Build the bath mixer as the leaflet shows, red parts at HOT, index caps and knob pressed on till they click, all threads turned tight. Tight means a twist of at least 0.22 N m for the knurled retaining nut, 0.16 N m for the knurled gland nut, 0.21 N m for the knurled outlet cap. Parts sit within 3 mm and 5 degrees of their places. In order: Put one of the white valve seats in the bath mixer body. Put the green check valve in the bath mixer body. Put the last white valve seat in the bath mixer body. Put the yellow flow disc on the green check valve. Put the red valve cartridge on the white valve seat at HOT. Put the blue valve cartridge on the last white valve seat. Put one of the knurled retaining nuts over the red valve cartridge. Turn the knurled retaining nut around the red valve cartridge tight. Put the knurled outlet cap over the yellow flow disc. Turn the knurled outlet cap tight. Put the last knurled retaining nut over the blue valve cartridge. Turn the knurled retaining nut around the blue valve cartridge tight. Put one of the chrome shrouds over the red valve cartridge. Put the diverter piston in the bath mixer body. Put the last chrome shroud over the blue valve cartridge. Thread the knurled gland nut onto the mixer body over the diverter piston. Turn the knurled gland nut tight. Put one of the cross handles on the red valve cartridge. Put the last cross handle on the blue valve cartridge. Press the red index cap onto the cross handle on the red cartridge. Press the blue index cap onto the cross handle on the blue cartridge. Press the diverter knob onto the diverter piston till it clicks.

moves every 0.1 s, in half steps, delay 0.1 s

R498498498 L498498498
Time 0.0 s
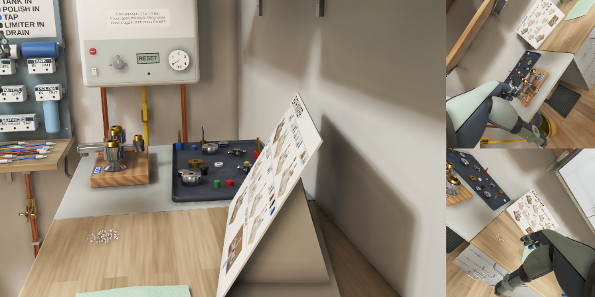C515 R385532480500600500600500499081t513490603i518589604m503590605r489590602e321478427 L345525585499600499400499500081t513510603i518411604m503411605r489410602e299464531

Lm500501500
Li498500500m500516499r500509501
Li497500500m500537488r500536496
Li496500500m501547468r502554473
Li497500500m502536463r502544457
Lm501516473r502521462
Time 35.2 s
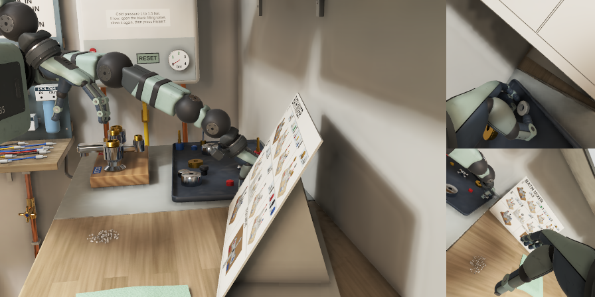C515 R434546480501600500599499486081t513490603i518589604m503590605r489590602e367488436 L522609538500600500400500502020t513483591i514438591m505463562r492466555e434534565

Li501505500
Li500505500
Lt500499500i500503500
L496500502t500501499i500501499
Lt500498498i501503498m500500498r500500498
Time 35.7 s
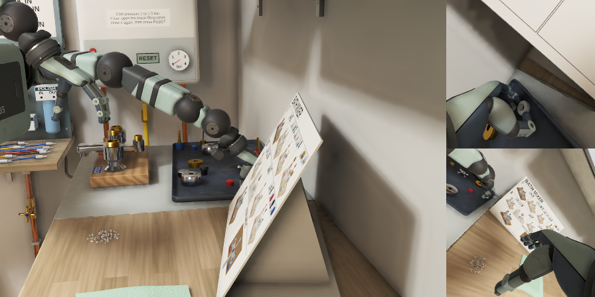C515 R434546480501600500599499486081t513490603i518589604m503590605r489590602e367488436 L522609538500600500400500501013t514479591i514444592m505463562r492466555e434534565

L496502504t500497498m500500497
Lt500495499i500505499r500500497
L496502504i500505499m500500497
Lr500500498
Lm500500497r500500498
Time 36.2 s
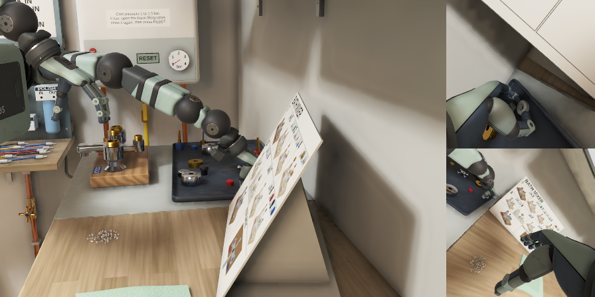C515 R434546480501600500599499486081t513490603i518589604m503590605r489590602e367488436 L522609538501600500400501501011t514478590i514445591m505463558r492466552e434534565

Lr500500498
hold
Lm500500498r500500498
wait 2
L496494502m500499498r500499498
L496484502
L498474502
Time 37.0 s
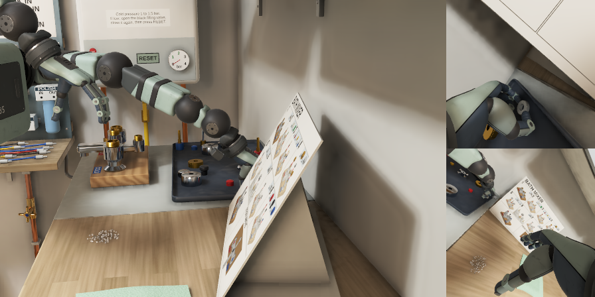C515 R434546480501600500599500486081t513490603i518589604m503590605r489590602e367488436 L522608538500600500400500501011t514478590i514444591m505463554r492465548e434534565

L494468506500502500500
L476468514500512500500i501505498r500499500
L456470520500522500500e496412522
L436470528500532500500e496402542
L418472532500544500500e492402556
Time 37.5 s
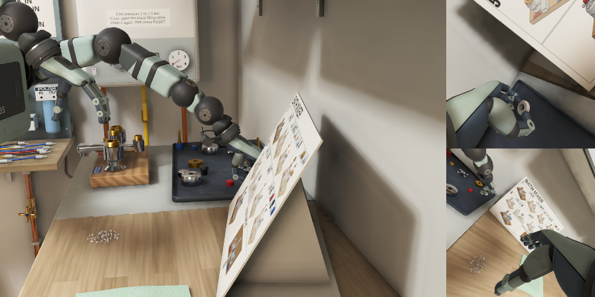C515 R434546480501600500599500486081t513490603i518589604m503590605r489590602e367488436 L515601540500600500401501513012t514478590i515445592m505462553r492464547e433519567

L404472534500552502500e484408558
L394472538502556502500
L390472542502558502500
L388472542500560502500
L388472544500562502500
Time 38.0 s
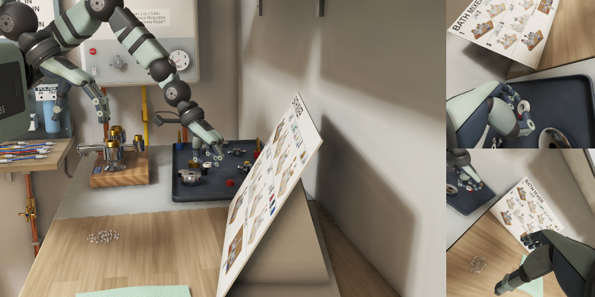C515 R434546480501600500599500486081t513490603i518589604m503590605r489590602e367488436 L488593549501600500420500560012t514478590i515445592m505462553r492464547e427493581

L390472544500562502500
L388472544500560502500
L388472542502560502500
L388472542502562502500
L388472542502562504500
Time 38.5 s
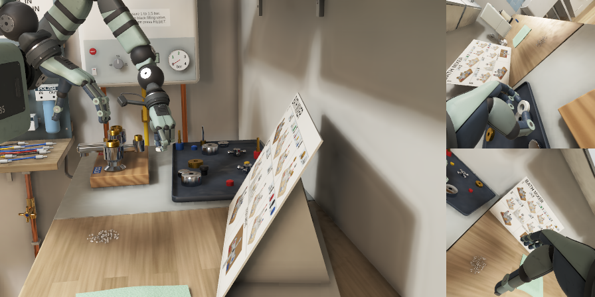C515 R434546480501600500599500486081t513490603i518589604m503590605r489590602e367488436 L458585559501600500465500594012t514478590i515445592m505462553r492464547e418480595

L390474542502560504500e464472516
L398478540502556502500e466476506
L412484534500550502500e472482504
L436496526500536502500
L460508518502524502500
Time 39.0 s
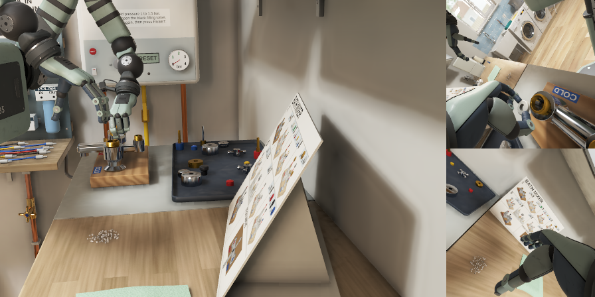C515 R434546480501600500599500486081t513490603i518589604m503590605r489590602e367488436 L431579568501600499515501599012t514478590i515445592m505462553r492464547e407472600

L480508510
hold
hold
hold
hold
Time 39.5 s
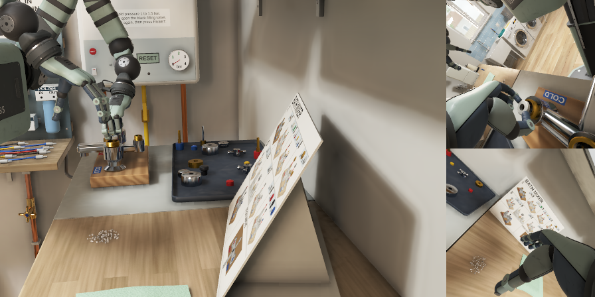C515 R434546480500600500599500486081t513490603i518589604m503590605r489590602e367488436 L428580570500600500522500597012t514478590i515445592m505462553r492464547e407472599

hold
hold
L500500500
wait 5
L498500502
hold
hold
hold
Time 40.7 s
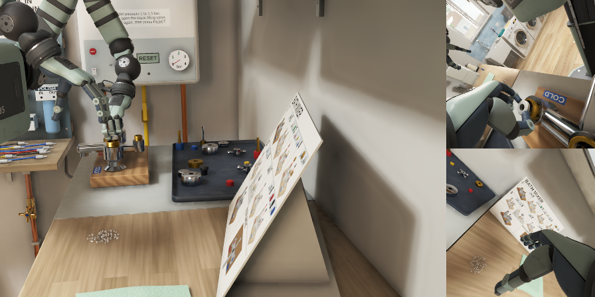C515 R434546480501600500599499486081t513490603i518589604m503590605r489590602e367488436 L428580570500600500522500597012t514478590i515445592m505462553r492464547e407472599

L496500500
hold
L496504500
L496508500
L498508500
L498508502
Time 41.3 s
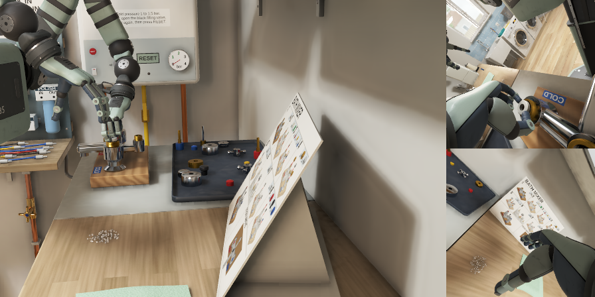C515 R434546480501600500599499486081t513490603i518589604m503590605r489590602e367488436 L428582570500600500522500597012t514478590i515445592m505462553r492464547e408472599

L498508502
L498498502
hold
hold
hold
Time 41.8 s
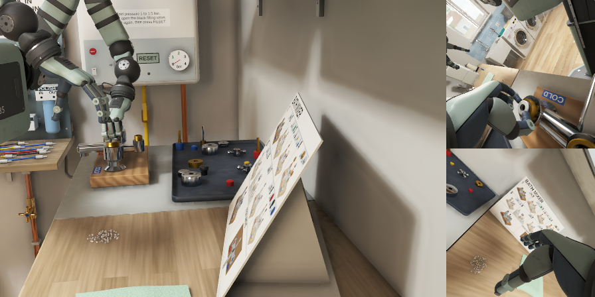C515 R434546480501600500599499486081t513490603i518589604m503590605r489590602e367488436 L428582570500600500522500597012t514478591i515445591m505462553r492464547e409473599

hold
hold
Lt500498499i500504499
Lt500499500i500501500
Lt500501500i500499500
hold
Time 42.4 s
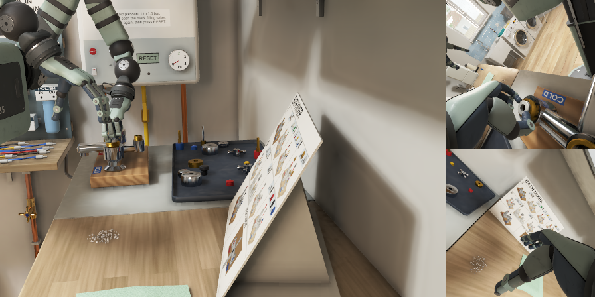C515 R434546480501600500599499486081t513490603i518589604m503590605r489590602e367488436 L428582570500600500522500597012t514478591i514445591m505462553r492464547e409473599

Lt500501500i500498500
Lt500502500
Lt500504500i500497500
Li500497500
hold
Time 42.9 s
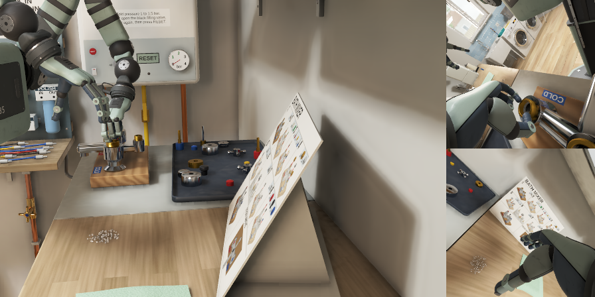C515 R434546480501600500599499486081t513490603i518589604m503590605r489590602e367488436 L428582570500600500522500597016t514481591i515442591m505462553r492464547e409473599

hold
Lm500501503r500501503
Li500499500m500501506r500501504
L498498502t500499500m500502506r500501504
Lm500500505r500501505
Lm500500504r500501504
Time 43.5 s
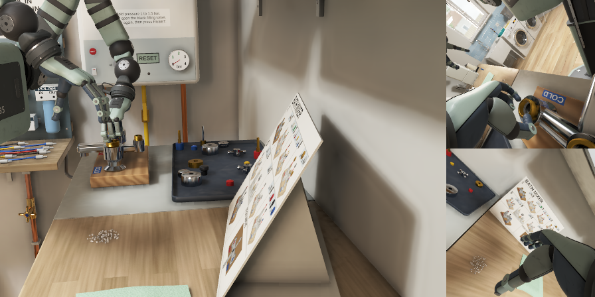C515 R434546480501600500599499486081t513490603i518589604m503590605r489590602e367488436 L428582570500600500522500597018t514483591i514440591m505464558r492465551e408473599

hold
Lr500500502
L498496502
L504478504500498500500
L518462508500494500500t500498500i500502500
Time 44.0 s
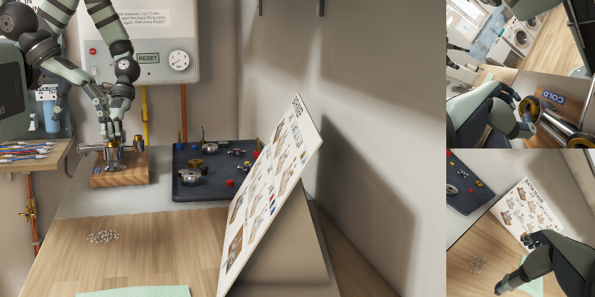C515 R434546480501600500599499486081t513490603i518589604m503590605r489590602e367488436 L428582570500600500522500597018t514482591i514439591m505464562r492466555e408472599

L552468518500484500500i500501500
L586486530500472500500t500496499i500504499m500500499r500500498
L608508538500466500500t500499500i499500500m500500501r499500500
L616522540500464500500t500499499i500502499m500499500r500500499
L616528540500464498500t500501500i500500501m500500501r500500501
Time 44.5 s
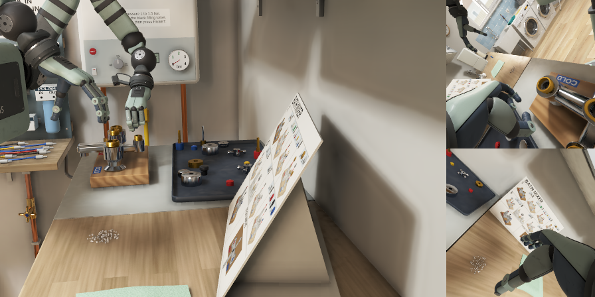C515 R434546480501600500599499486081t513490603i518589604m503590605r489590602e367488436 L445577576499600500504500600013t514479590i514442591m505464562r492466555e410474605

L612530538500464498500t500500499i500501500
L612530538500464498500t500497499i500504499m500500498r500500499
L612528538500464498500t500500501i500500501m500499500r500500501
L614528536500464498500i500499501m500500501r500500501
L614530536500464498500t500501501m500500501r500500501
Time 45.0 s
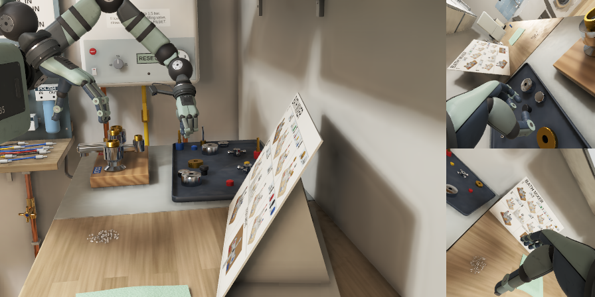C515 R434546481501600500599499486081t513490603i518589604m503590605r489590602e367488436 L477585586499600500470499595011t514478590i514444591m505463561r492466555e424489614

L614532536500464498500i500499500
L612530536500464498500
L602530532500468496500
L588530526500472496500
L562532518500480498500
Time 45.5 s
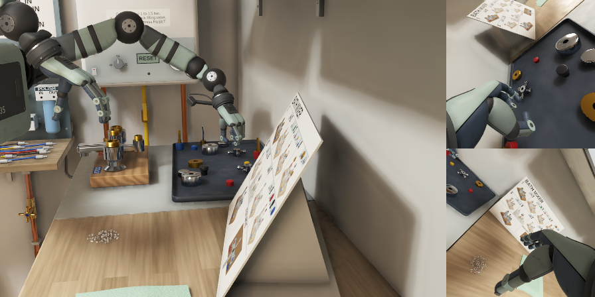C515 R434546481501600500599499486081t513490603i518589604m503590605r489590602e367488436 L508594597499600500440499580013t514479591i514442592m505463562r492466556e435512617

L536530510500488498500
L514516504500494498500
L502502498
hold
L496498498
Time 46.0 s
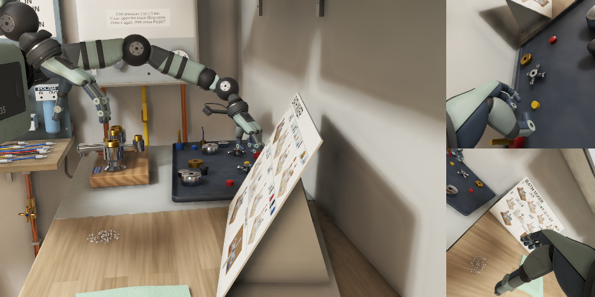C515 R434546481501600500599499486081t513490603i518589604m503590605r489590602e367488436 L519600600499600500432500573013t514479591i514442592m505463562r492466556e438525617

hold
hold
hold
hold
L494496498
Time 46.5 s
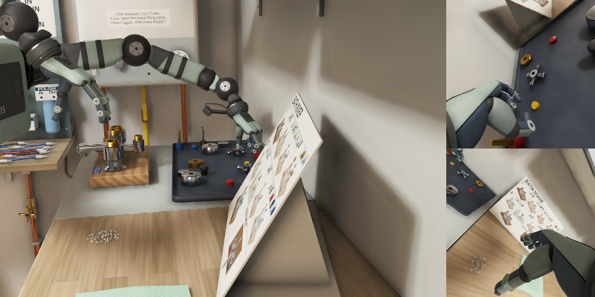C515 R434546481501600500599500486081t513490603i518589604m503590605r489590602e367488436 L518600600500600500432500573013t514479591i514442592m505463562r492466556e438525617

hold
hold
hold
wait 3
L496516490
L496532484
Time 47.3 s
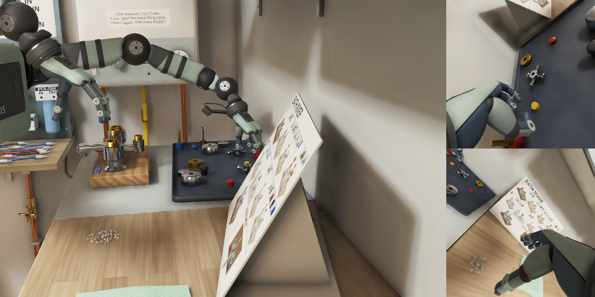C515 R434546481501600500599499486081t513490603i518589604m503590605r489590602e367488436 L518600600500600500432500573013t514479591i514442592m505463562r492466556e438524617

L496538488
L496532494498500498500
L496520496
hold
L496498500
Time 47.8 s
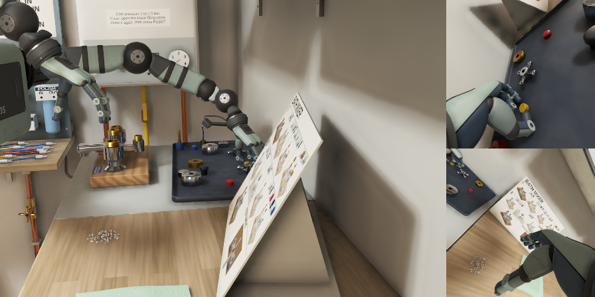C515 R434546481501600500599500486081t513490603i518589604m503590605r489590602e367488436 L518608597500600499432501573013t514479591i514442592m505463562r492466556e439530615

hold
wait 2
L496500500
L496502500
Lt500498500i500502500
Lt500495500i500505500
